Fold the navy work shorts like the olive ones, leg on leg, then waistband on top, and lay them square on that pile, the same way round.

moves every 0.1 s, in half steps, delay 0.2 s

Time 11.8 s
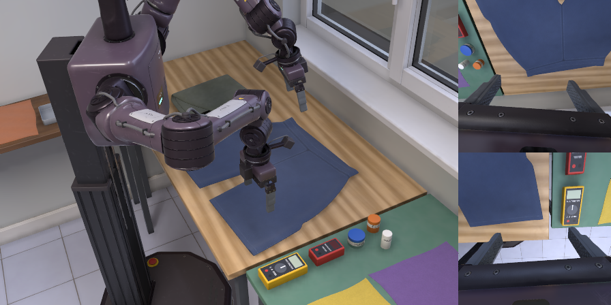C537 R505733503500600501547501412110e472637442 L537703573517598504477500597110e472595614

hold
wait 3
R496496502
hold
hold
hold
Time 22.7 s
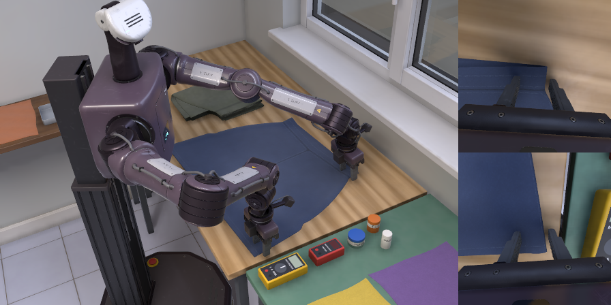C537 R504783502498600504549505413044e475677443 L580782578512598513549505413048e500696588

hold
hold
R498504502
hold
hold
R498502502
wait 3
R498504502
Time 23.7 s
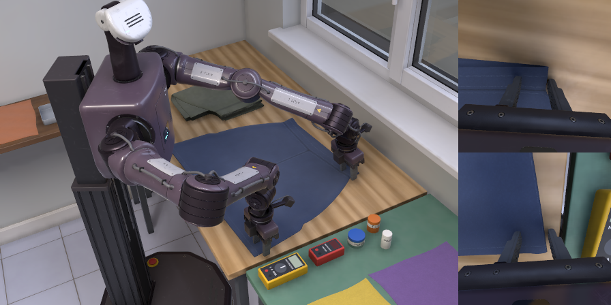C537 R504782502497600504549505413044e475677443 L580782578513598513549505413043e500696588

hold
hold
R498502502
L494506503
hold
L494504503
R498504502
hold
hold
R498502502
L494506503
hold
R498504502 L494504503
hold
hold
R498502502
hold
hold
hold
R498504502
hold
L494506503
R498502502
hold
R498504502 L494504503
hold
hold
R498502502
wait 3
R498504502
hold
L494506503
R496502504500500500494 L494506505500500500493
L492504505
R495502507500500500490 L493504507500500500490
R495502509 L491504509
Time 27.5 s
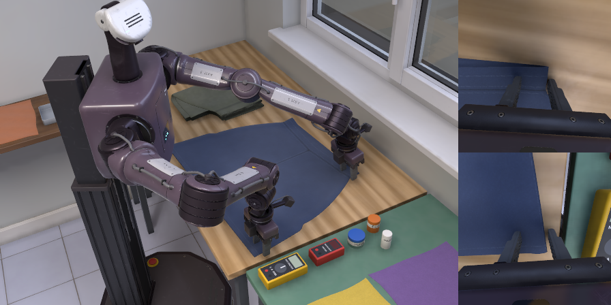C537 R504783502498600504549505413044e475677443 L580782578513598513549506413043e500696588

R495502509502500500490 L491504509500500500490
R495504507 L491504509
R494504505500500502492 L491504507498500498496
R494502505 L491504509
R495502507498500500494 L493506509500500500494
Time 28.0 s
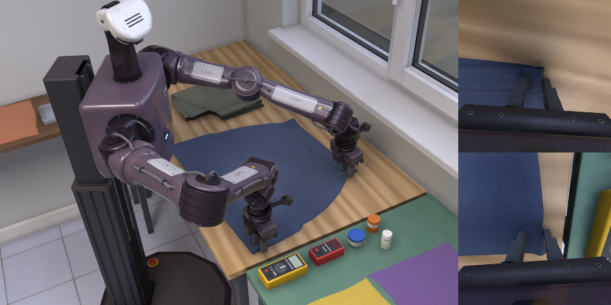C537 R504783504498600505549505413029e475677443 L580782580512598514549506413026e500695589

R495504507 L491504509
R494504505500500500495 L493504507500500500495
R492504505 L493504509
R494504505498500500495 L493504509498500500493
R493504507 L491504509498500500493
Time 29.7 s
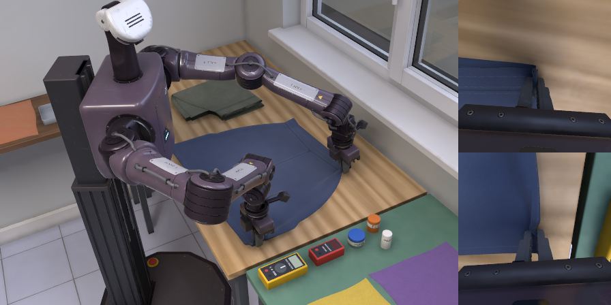C537 R502782507498600505549505413009e477677445 L578782583512598513549505413007e503691600

R496476504498502502495 L495486509500500496500
R497470506 L494480505498498496500
R497464506498500502500 L493476507
R495458509496500504500 L493474507498502496500
R495452511496500504500 L491470509496502496500
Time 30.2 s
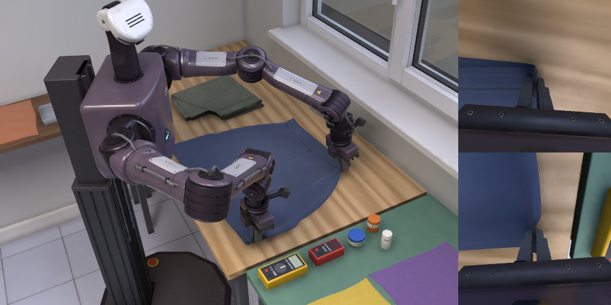C537 R501778508496600504548505412005e477675445 L577780584514598512549504413007e504687606

R493446515496500504500 L491464511496500496500
R492442519496500504500e508464521 L489460515495500494500
R490436521494500505500e507442527 L488458517493502493500
R486432525494500505500e506438536 L486454521493502493500
R485430534495500507500e506436542 L482450526493502493500
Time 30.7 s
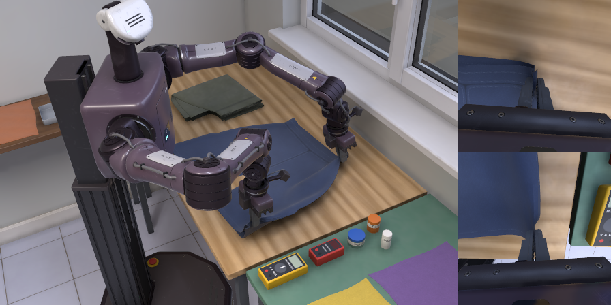C537 R500764511493600502548505412003e478668447 L576771586518598509549499413007e503680618

R482428542493498507500e505430554 L479448532491504491500
R479428550493498507500e504432564 L476448541489504489500
R474432561493500507500e503436570 L471452547489504489500
R471436567493500507500e502442576 L469456551491504487500
R467442570493500507500e502452578 L469462553491504487500
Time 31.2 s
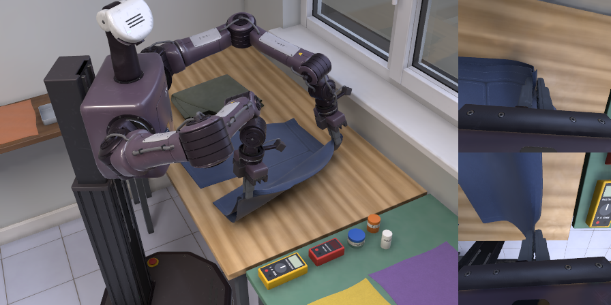C537 R495743523487599495548502412003e478645464 L570756595528596499545486412007e494671644

R465446572493500507500e496452583 L467468556489504487500
R465454574493498507500e496462583 L468474557491504487500
R463462574493498507500e502478580 L465480556493504489500
R463472570495500507500 L469488551493504489500
R466482564495500507500 L473496547493504489500
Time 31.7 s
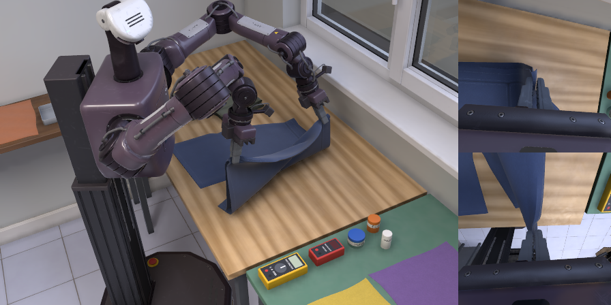C537 R486728543481597487549498413003e477634486 L562747611540591490539473412006e475672666

R467490556 L474500541493504491500
R469492553496500504500 L475500537493504493500
R473494547 L479502532495502494500
R474496541498500502500 L483504530497502494500
R479496534498500502500e486494542 L484504524497502494500
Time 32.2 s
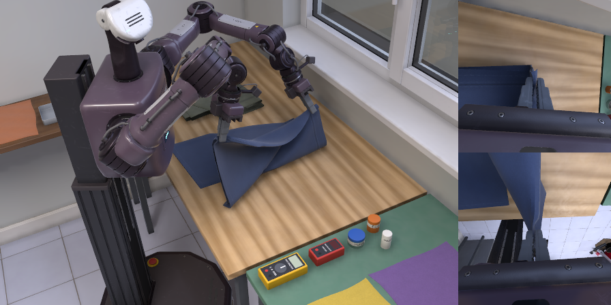C537 R478724561476595482549496413003e478634502 L555746623547586482533464413006e459678677

R483496528498500502500e480488538 L486504519496502496500
R484498524e487492531 L487504515498502496500
R486498519500500502500 L491502511
R487500515 L493502509498500498500
R489500511 L493502509498500498500
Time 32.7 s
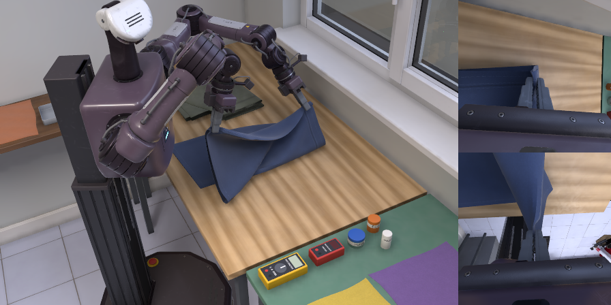C537 R473723569475595480549495413003e475632510 L551748630550584479530461413006e452680680

R493498507 L494500505
L496498500
hold
hold
R498500498498500500500
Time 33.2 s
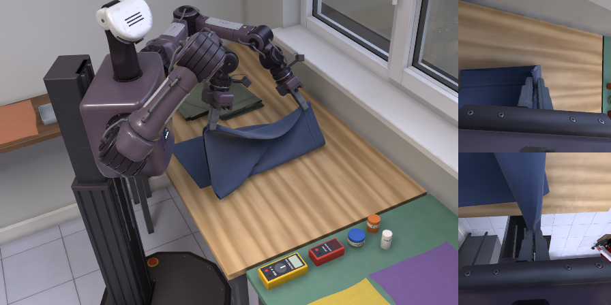C537 R471723573474594480549496413003e475633512 L550749632551583478529460413006e449681681

hold
L500498498
L502498496
R498498496 L501498494
hold
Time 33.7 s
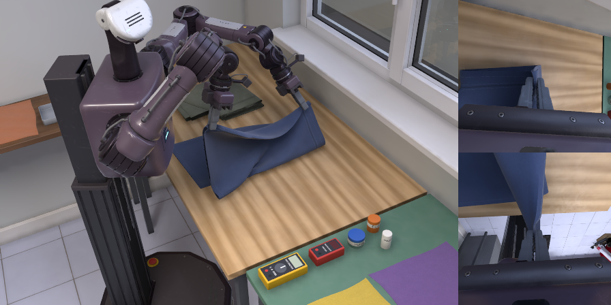C537 R471723573474594480549495413003e475633513 L550749632551583478529460413006e449681681

hold
hold
hold
hold
hold
hold
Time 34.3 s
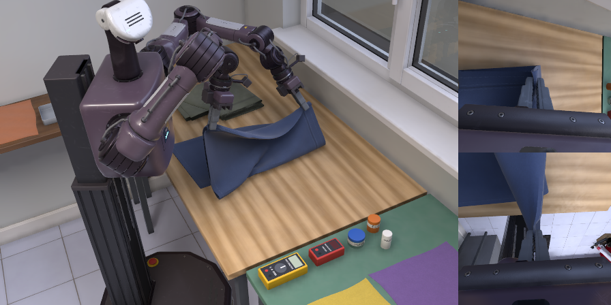C537 R471723572474594480549495413003e475632513 L551749631551583478530460413006e450681681

hold
R498500496 L500496496
R499500494 L501496494 B499501501
R499498492 L501498492500502498500 B499502501
R499498492 L501498490 B499503502
R501498490 L503498488 B498504502
R503498488 L505498485 B498504502
R503498486500502500500 L504498483500502500500 B498505503
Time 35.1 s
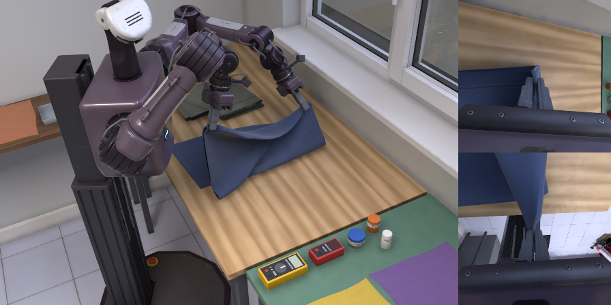C537 R471723572474594480550495413003e475632513 L551749631551583478529459413006e450681681

R504500481 L506496479 B497505504
R504500481500502500500 L508496477 B497506504
R504498480 L508498477 B497507504
R506498477500502500500 L510498475500502500500 B496508504
R506498477 L511498473 B495508505
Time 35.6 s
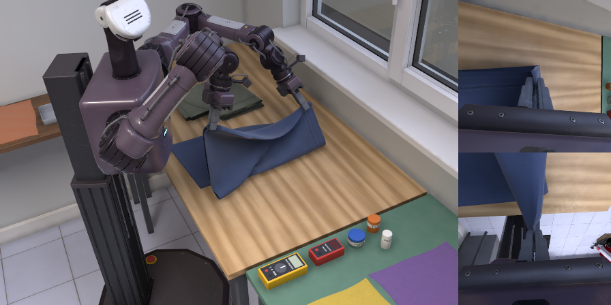C537 R472723572474594480550495413003e475632513 L551749631551583478529459414006e452680684

R506500475500502500500 L511496469500502500500 B495509506
R507500473 L511496467500504498500 B496509506
R509498473500502500500 L515498466e532488483 B495510506
R509498471500504500500 L517498464500502500500 B495511506
R507498469 L514496462500502500500 B495511506
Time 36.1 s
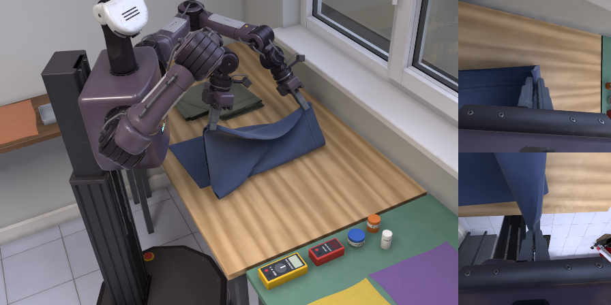C537 R471723572473594480550496414003e474632513 L551749631551583478529459413006e453679686

R509498469498502498500 L514498460500504500500 B494511507
R511500467498504498500 L516498458 B493512508
R509498467500504500500 L516496458500502498500 B494512508
R509498465 L518496458500504498500 B494513508
R512500463500502500500 L520498454 B493513508
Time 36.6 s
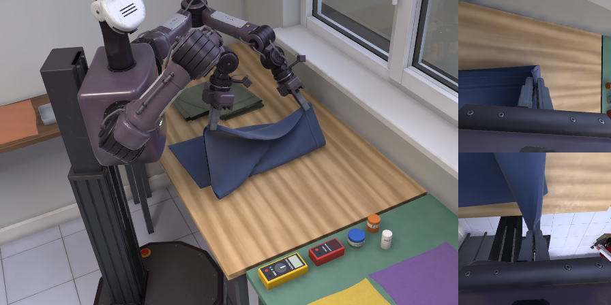C537 R471723572474594480549495413003e472631514 L551749631551583478529459413006e456676689

R512500463500504500500 L520498454500504500500 B493514508
R510498463500504500500 L517498452 B493514508
R510498461500504500500 L519496452500502500500 B493514509
R512500461 L519498452502504498500 B493514509
R514500460500504498500 L519498450500504498500e539494464 B493515509
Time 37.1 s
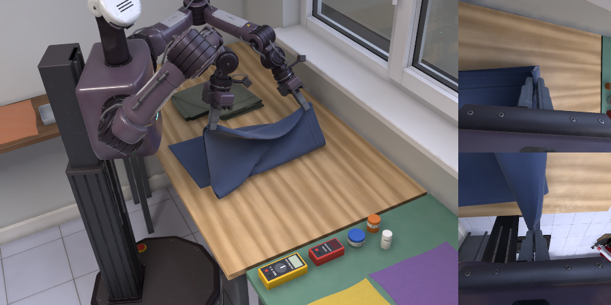C537 R471723572473594480550496413003e470631515 L551749630551583478529459413006e458675691

R514498458 L521498450500504500500 B492515509
R512498461498504500500e488494477 L521496450500504500500 B492515509
R510498459498504500500e488494477 L519496450500504500500 B492515509
R512498459500504500500e491498475 L521496450500504498500 B493515509
R514500458500504500500 L521498448500504498500 B493515509
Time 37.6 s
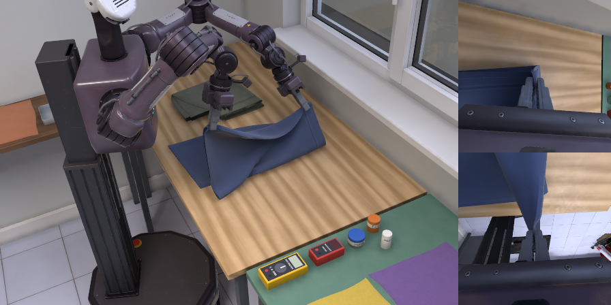C537 R471723572474594480549495413003e465630517 L551749630551583478529459413006e459674692

R514500458500504500500 L521500448 B492515509
R514498460500504500500 L521498450500504500500 B492515509
R512498461 L519496450 B492515510
R512498461498504498500 L519496450500504498500 B492515510
R512500461 L519498452500504498500 B493515509
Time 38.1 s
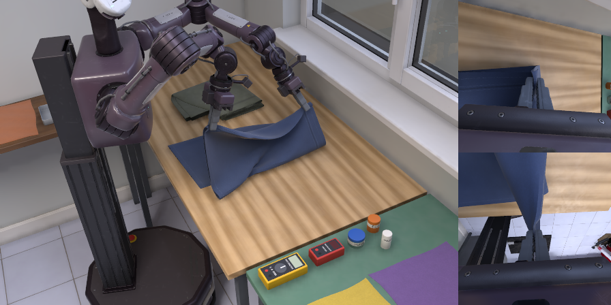C537 R472723572473594480549496413003e460630519 L551749630551583478528459413006e459675692

R512500463500504500500 L519498452500504500500 B493515508
R512498463 L521498452500504500500 B493514509
R512498463500504500500 L519498452 B493514509
R510498463e491498487 L518496454500504498500e521498450 B493514508
R511498465498504500500e489496489 L518496456 B493514508
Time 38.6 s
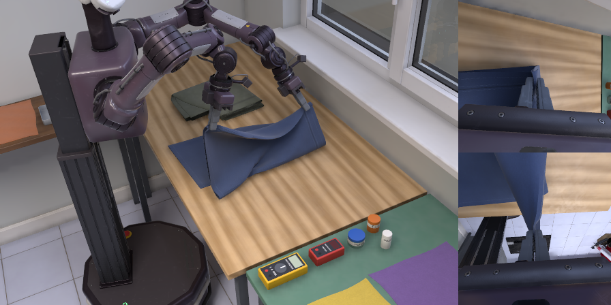C537 R472723572473594480549496413003e455631523 L551749630551583478529459413006e458676691

R509498467 L518496458500502498500 B493513508
R511500467500502500500 L516500458500504500500 B493512508
R511498469500504498500 L516498460 B494512508
R509498469 L516496460500502500500 B494512507
R509498471500502500500 L515498464500502500500 B494512507
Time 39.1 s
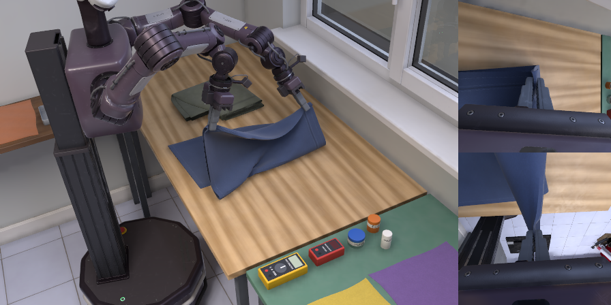C537 R471723572473594480549496413003e449631526 L551749630551583478528459413006e455676688

R509498473500502500500 L513498467500502498500 B494511507
R508498475498504500500 L513498467500504498500 B495510507
R506500475 L513498469 B495510506
R506500477500502500500 L511498471500502500500 B495510505
R506498479 L509498473 B496509505
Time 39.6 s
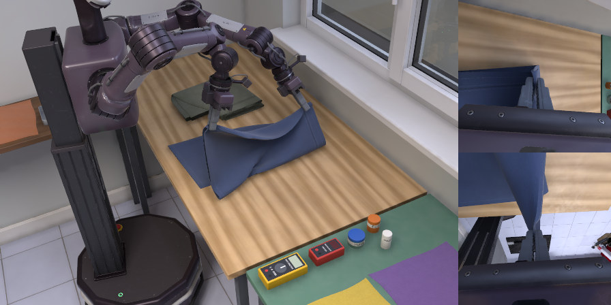C537 R471723572473594480549495413003e445632530 L551749630551583478528459413006e452677683

R506496481500502498500 L508496477500502498500 B496508505
R506498481 L508498477 B496507505
R502498484498502500500 L508498479 B497507504
R503498486 L506498481500502500500 B497506504
R503498488e498496502 L505498485 B497506503
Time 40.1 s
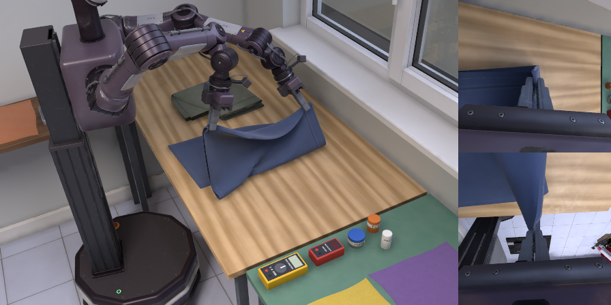C537 R471723572474594480549495413003e442633532 L551749630551583478528459413006e449679679

R501498490500502500500e498496502 L503496488 B497505503
R499498492 L501496488 B498504503
R501498492 L499498492500502498500 B499503502
R501498494 L499498492 B499503501
R500498498 L500498498
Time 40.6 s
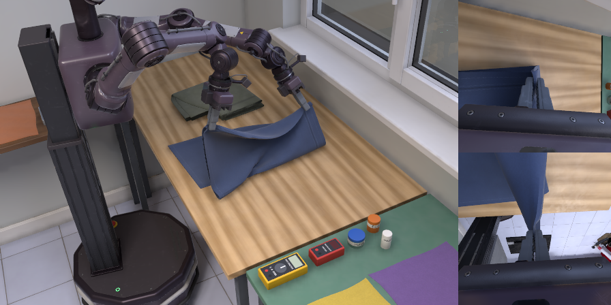C537 R471723572473594480549495413003e440632535 L551749630551583478528459413006e446681673

R498498498 L496498498 B499501501
hold
hold
hold
hold
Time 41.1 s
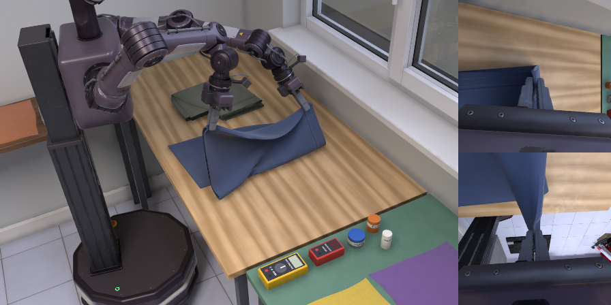C537 R471723572473594480549495413003e439632535 L551749630551583477528459413006e445681672

L494498503
hold
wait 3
R495498507 L492498505
R491498511500498500500 L491498507498498500500
R487498515500498498500 L491498509
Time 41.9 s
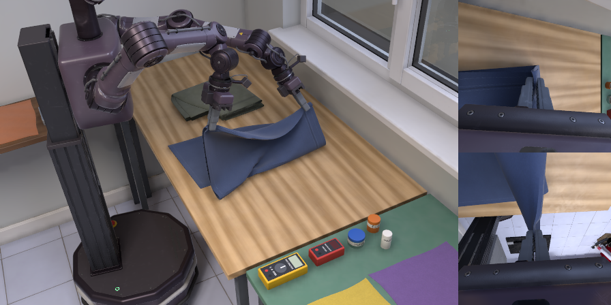C537 R471723572473594480549495413003e439632535 L551749630551583477528459413006e445681672

R486498518 L491498509498500500500
R486496519500500498500 L491498513
R486496521500498498500 L489500513498502498500
R482498526498498498500 L489502515496502498500
R479498532498500496500 L489502515
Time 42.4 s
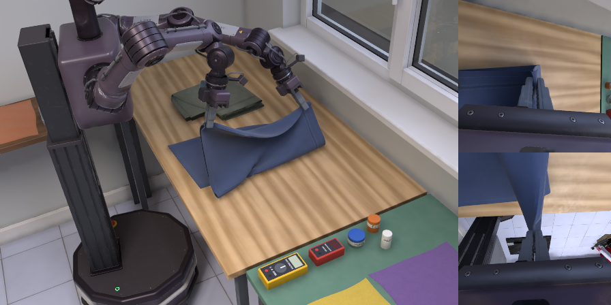C537 R469723576475595480550495413003e440632536 L550749631551583477529458414006e445681677

R477498534500500496500 L488504517496500500500
R474498537500500496500 L486506519496502500500
R470498543500498496500 L486508519494502501500
R469500549497498494500 L486508521494502501500
R465504554497500494500e512492535 L484512524494502501500
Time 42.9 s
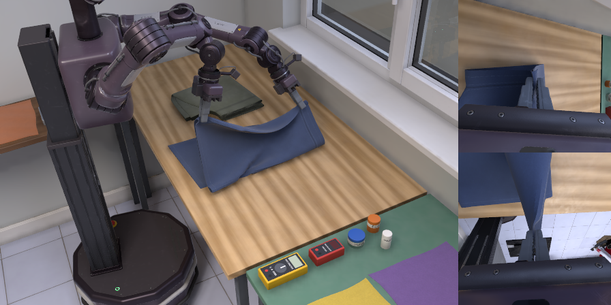C537 R463723585479595478550492414003e441631539 L548751636551582473527455415006e445681688

R462508558499500494500 L484516524494502501500
R460518560499498492500 L484518524492502501500
R458530560497498492500 L484522524492502501500
R458540562497498492500 L484526526492502501500
R458546564499498490500 L486528525490502501500
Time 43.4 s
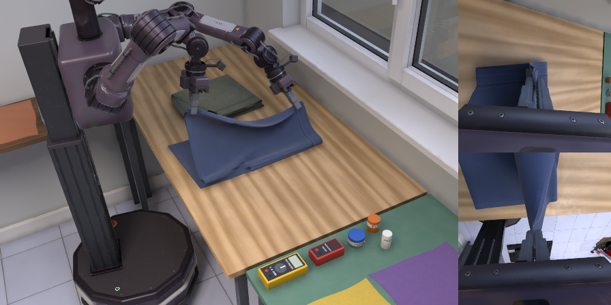C537 R454726599485596476551487415003e445630547 L545755642549581468526451417006e443683696

R458550562497498488500e527512588 L486528521490502503500
R458556560495498488500e522514602 L486528519492502503500
R459562556495498488500e521524606 L490526517492502503500
R463566552495498490500e514534605 L489528515492502503500
R468568543497500490500 L491528513494500503500
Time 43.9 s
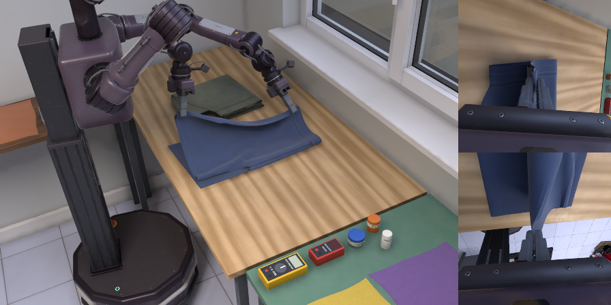C537 R443739616494596472551479417003e452633571 L542763648547579460526445421006e441689704

R473566535499500492500 L493526511494500503500
R478560526499498492500 L495520507496500502500
R482556522499498494500 L494520503496500502500
R484552518501500494500 L494518503496500502500
R485548514 L494516505
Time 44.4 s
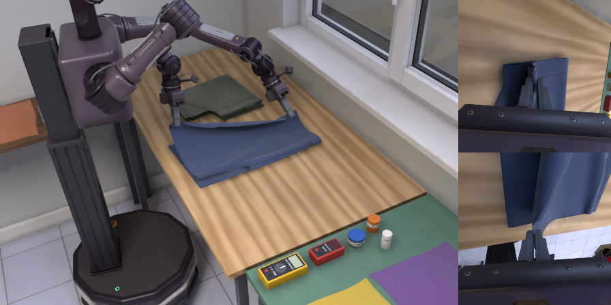C537 R435758628503595469550471418003e454644596 L540771651544578455527441424006e439694706

R489544511500500496500 L496512502498500502500
R491538509500500496500e503536530 L496510500
R492532505e512542515 L496508498
R492528503502500498500e517544506 L498508500500500500500
R494524503e515540505 L498506500498500502500
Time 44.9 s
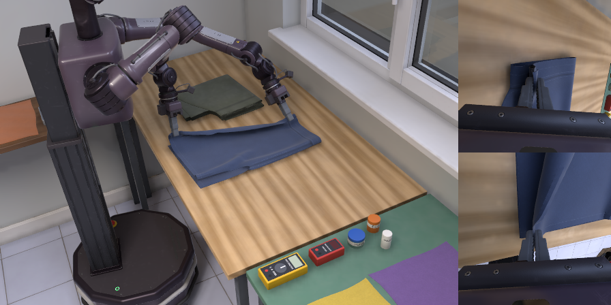C537 R432771632507595468549469418003e454654608 L539776652543577453528440426006e439696705

R496520502502500498500e509530505 L498504498
R496518500e505522506 L498504498
R496514498 L498504500
R496508498
hold
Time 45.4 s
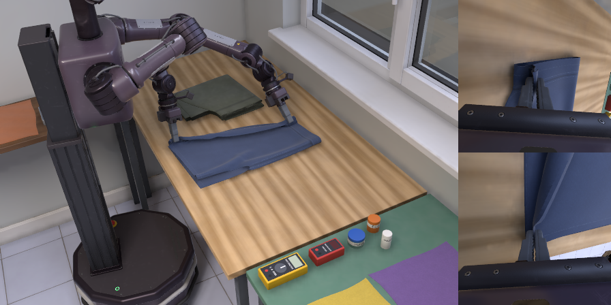C537 R431778633509595469548469418003e457663610 L539778653542578453529439426006e440698704

hold
R498500498500500500511 L498498498500500500510
hold
hold
R498498498
R500498498500500500510 L498498496500500500510
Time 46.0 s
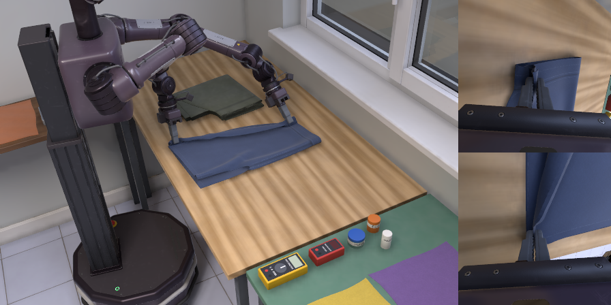C537 R431779633509595470548469418009e457664610 L539778653542578453529439426016e440698703

L499496494
R502498496500500498506 L499494492500500500510
R501496494 L499492490
R501496494 L499494492
R502498496
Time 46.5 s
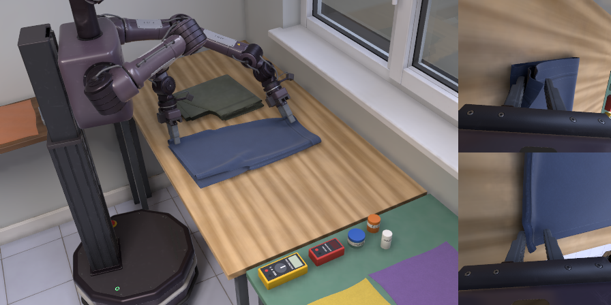C537 R431779633509595469548469418030e457664610 L540777652542577452529439426036e440698703

R500500496 Le505490491
L498498498500500500504
R498498498502500502500 L498494496
R498498498504500504500 L497494494
R498500500506500503500 L499494492
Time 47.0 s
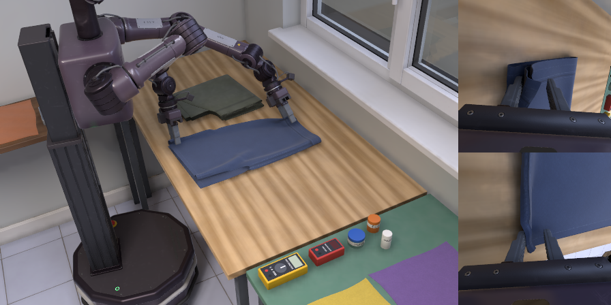C537 R431779632509595469548469418030e458664609 L540777651542577452529439426040e441696702

R496502500506500501500 L501494492
R496500502506500501500 L500494496504498500500
R496500504506500503500 L498498498508498501500
R494500505506500503500 L498500500510498503500
R494500503506500503500 L498498502510498503500
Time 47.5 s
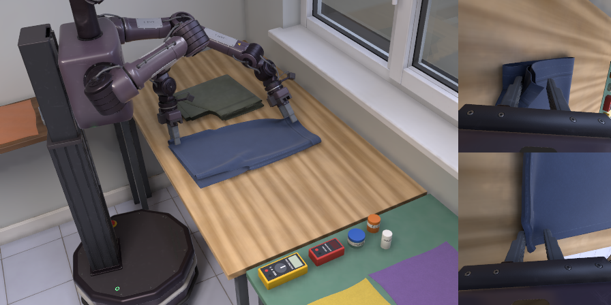C537 R431779633507596474549474417030e459664607 L540776650542578453529440426040e441695701

R494500505506502503500 L498498502510498503500
R495500507508502503500 L498500502511498505500
R493498509508500503500 L498502504513498505500
R493498509509500505500 L498500502514496503500
R491498511509500505500 L496500502514496503500
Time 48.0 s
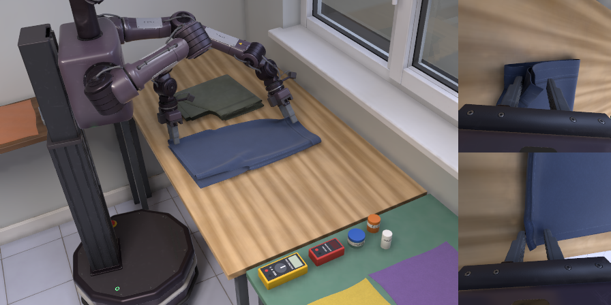C537 R430779635503598480549481415030e461664603 L541776650540584462533448421040e443693696

R489498515509500505500 L497500506515496505500
R489496515509502505500 L496500504517496506500
R491494515509502505500 L494502505519496506500
R493492509508500503500 L492504505521496506500
R496488502508500503500 L493504507521494506500
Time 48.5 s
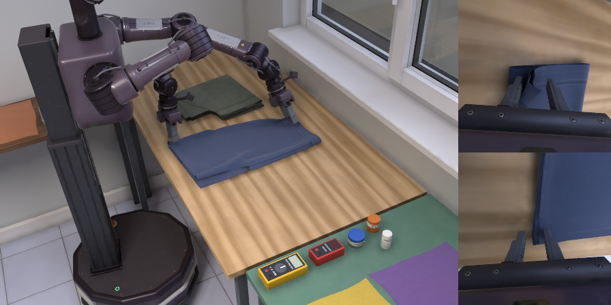C537 R427779639498599489549491413030e464665599 L541777652536590477538463415040e445691684

R498476500506500503500 L490504505521494506500e497516426
R500464498506500501500 L491504507523494506500e492518424
R504458496506500499500 L489502509519496504500e492522440
R505454493506500499500 L487498511512496503500e493518469
R515450484506500499500 L480500526508496503500e500502502
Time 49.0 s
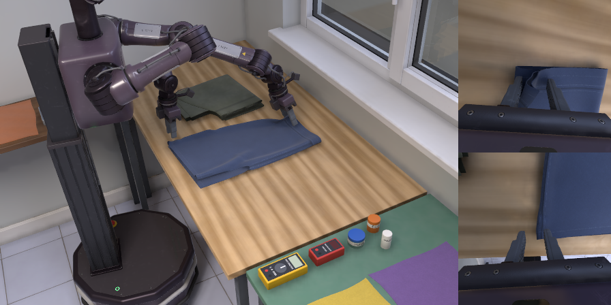C537 R427773640496600495549498413030e465662593 L540779654532595496544482412040e445693670

R523448474508502499500 L475500535506498503500e505482534
R532450461508502497500 L472498539e508476561
R537456452506500497500 L472498539e507476570
R537466450504500498500 L474496541
R537478448 L474498539
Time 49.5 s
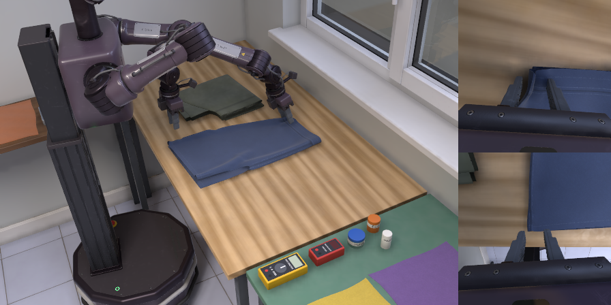C537 R433760633497600503548504413030e465652576 L536779660529596504546490412040e445690675

R537484446 L475496535500500500500
R537488446e482496423 L479494532
R537492444e479498428 L481482528
R535494446e481504430 L482468524
R529494453e482508443 L488458519
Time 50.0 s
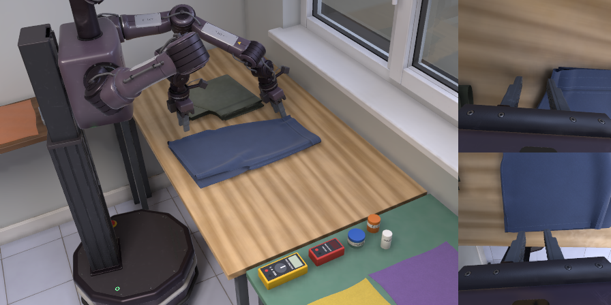C537 R444754619498600505549505413030e462649552 L530778670529595504546490412040e444684692

R524496459e484506455 L489458515
R521498468 L491460509
R518498476 L493464507
R514500481 L494468503
R512500483498500498500e499512486 L494470503
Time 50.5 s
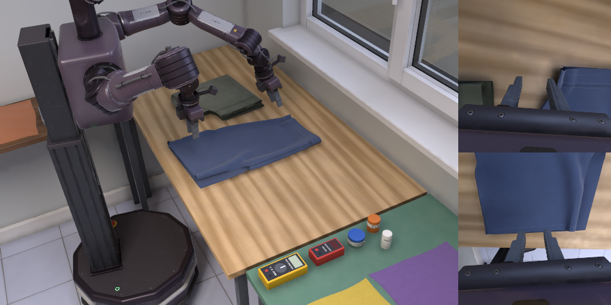C537 R453753606498600505549505413030e456651536 L528768675529595504546490412040e442676699

R511498485496500498500e503516490 L492474503
R507498487496500498500e503514494 L494476503
R507498489e500508498 L494478501
R507500491496500496500e504502500 L494476499
R505500493e502500504 L494478501
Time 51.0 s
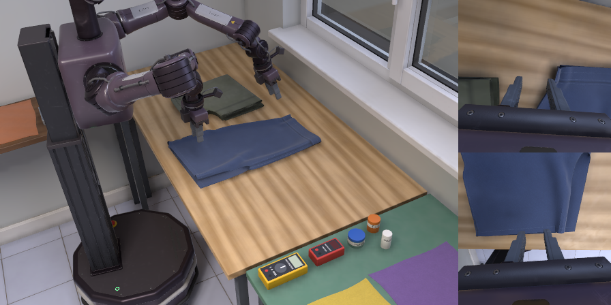C537 R456753601498600503549503413030e455654532 L527761675529596504546490412040e440672701

R501498494498500498500 L494482501
R500498496 L496488502
hold
hold
L496498500
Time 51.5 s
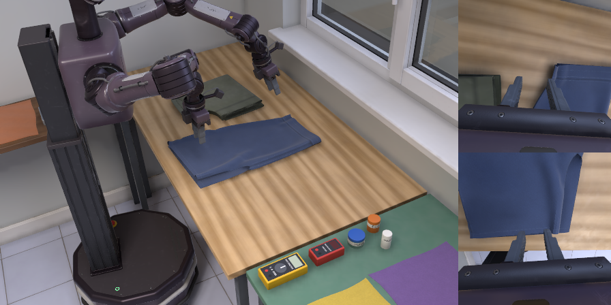C537 R458753599500600501549500413030e455654531 L526756675529596504546490412040e440669702

hold
B501499501
B503492505
B507481510
B512471516
R503502492500500500500 B516462521
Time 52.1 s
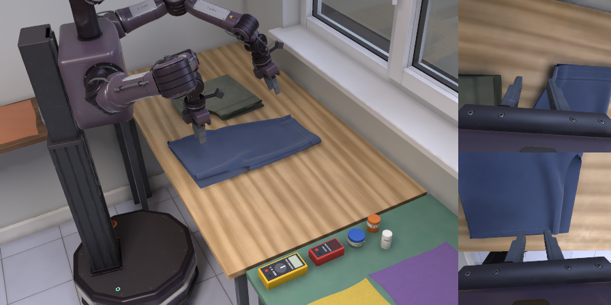C537 R459753599500600500549500413030e456654530 L526756676529596504546489412040e440669701

B519454526
B521448529
B523444531
B524443532
L498498500 B524444532
